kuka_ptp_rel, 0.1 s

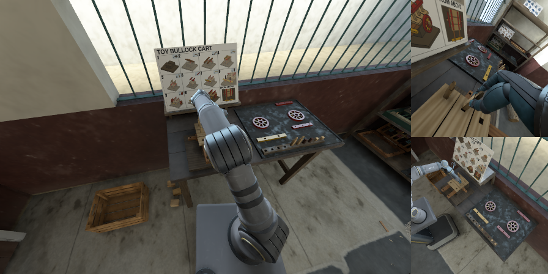R joints -45 33 -33 83 -23 65 111, 555 66 946, 21 4 -98, 16 -99 0, 3, tips 13 26 104, 14 45 106, 6 38 53. Torso joints 479. Base. Camera 17 157 1448, 65 -2 -76, -3 -100 0

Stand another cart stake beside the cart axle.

PTP_REL {A1 -0.20, A2 0.09, A3 0.03, A4 0.37, A5 -0.05, A6 -0.27, A7 0.37}
GRIP(0.3)
